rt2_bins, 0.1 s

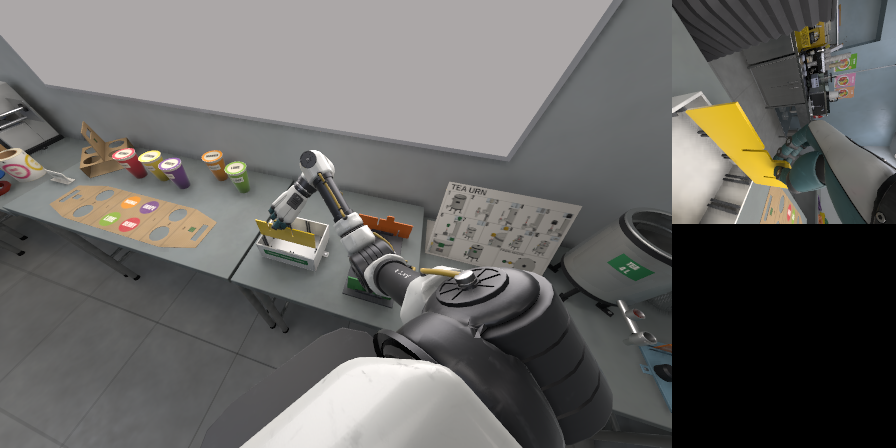R 534 -159 187, 46 41 -79, -60 80 7, 0, tips 15 38 124, 23 52 125, 7 53 125, -10 42 56, -22 42 51. Base. Head -35 50. Camera 55 -48 742, 52 -36 -77, -57 -82 0

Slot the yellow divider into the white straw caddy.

0 128 128 126 129 129 128 255 128 128 128 128 128 128 128 128 128 128 128 128 128 128 128 128 128 128 128 128
